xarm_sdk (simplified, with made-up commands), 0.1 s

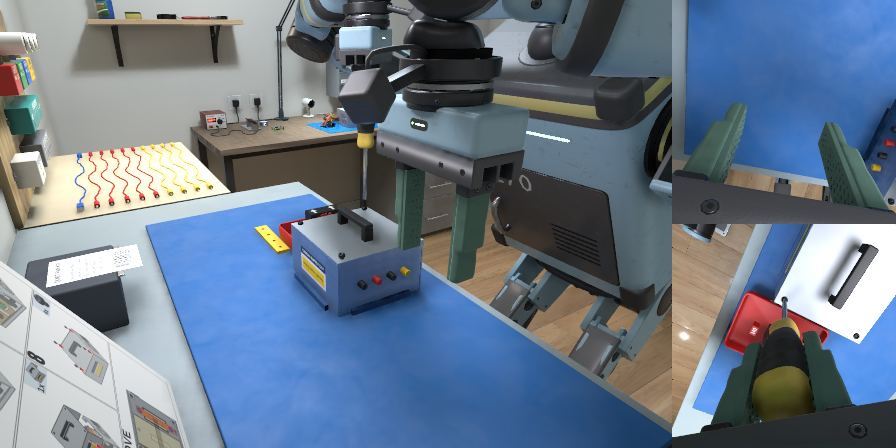R 403 -102 253, -1 2 -100, 76 64 1, 29. L 545 219 199, 0 0 -100, -1 -100 0, 55. Base. Camera 773 461 365, -44 -80 -40, -87 49 -1
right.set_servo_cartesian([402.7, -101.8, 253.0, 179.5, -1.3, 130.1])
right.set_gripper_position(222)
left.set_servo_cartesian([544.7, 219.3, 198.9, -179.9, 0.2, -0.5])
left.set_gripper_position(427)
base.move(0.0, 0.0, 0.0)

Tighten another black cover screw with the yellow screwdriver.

right.set_servo_cartesian([403.9, -101.4, 249.1, 179.8, -1.6, 100.1])
right.set_gripper_position(0)
left.set_servo_cartesian([545.3, 219.2, 198.6, -179.8, 0.2, -0.5])
base.move(0.0, -0.1, 0.0)
